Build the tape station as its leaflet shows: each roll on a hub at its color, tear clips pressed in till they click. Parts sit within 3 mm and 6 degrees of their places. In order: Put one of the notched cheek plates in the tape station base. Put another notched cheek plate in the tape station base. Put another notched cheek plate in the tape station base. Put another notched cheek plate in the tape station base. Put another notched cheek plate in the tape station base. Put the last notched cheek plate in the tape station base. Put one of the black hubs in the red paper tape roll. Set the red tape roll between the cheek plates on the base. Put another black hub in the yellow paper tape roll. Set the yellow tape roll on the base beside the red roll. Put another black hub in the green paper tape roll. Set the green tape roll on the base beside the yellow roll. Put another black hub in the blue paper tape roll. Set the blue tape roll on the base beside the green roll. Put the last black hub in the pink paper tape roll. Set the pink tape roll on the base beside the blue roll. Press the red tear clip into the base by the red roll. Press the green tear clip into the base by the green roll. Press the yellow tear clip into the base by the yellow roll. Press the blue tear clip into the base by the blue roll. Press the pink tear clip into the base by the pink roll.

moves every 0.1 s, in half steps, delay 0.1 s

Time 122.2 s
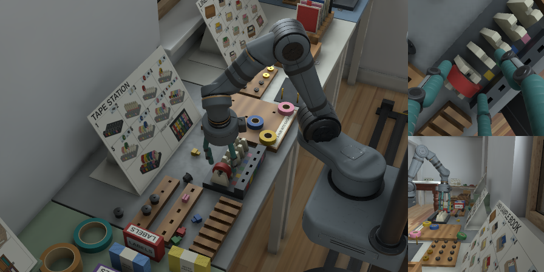C542 R508780543510597520545477586064e547673533

R446468472502526499500
R433490464502534499500
R428502463502536499500
R428502463502536499500
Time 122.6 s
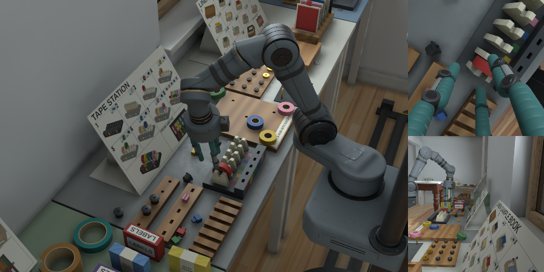C542 R495776536516597517564476573048e535676528

R428502463503534501500
R429502461501534502500
R429502461501534502500
R429500464501534502500
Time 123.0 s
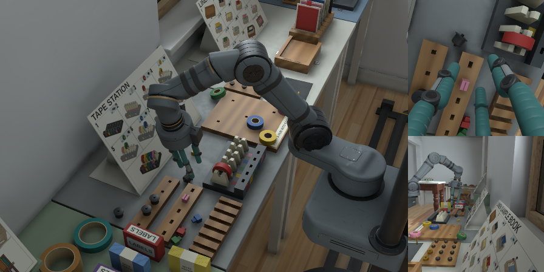C542 R477776526521597513583475551048e519684522

R428502463501536502500
R429506461500534500500
R436526467500530500500
R445548473501526502500
